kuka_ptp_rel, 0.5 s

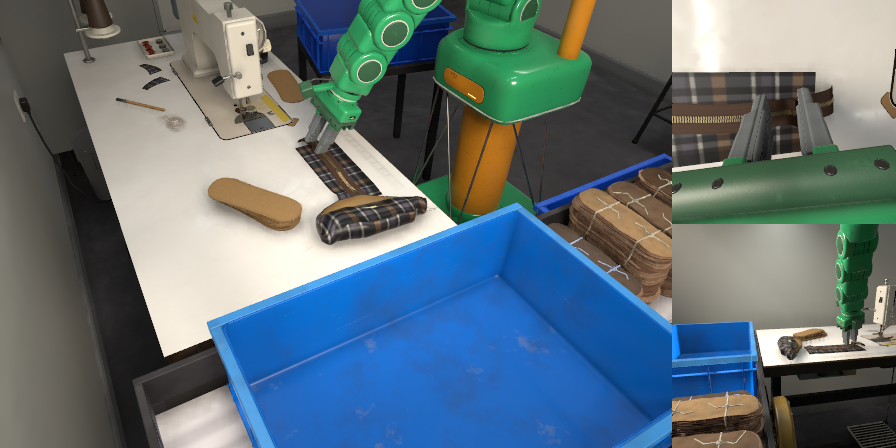R joints -10 12 -25 29 -125 -6 -19, 624 114 792, 34 -24 -91, 15 -94 31, 27. Camera 1038 976 1391, -36 -67 -66, -88 47 0

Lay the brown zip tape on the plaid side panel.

PTP_REL {A1 -1.24, A2 -2.45, A3 6.77, A4 0.57, A5 -4.84, A6 -0.65, A7 -6.04}
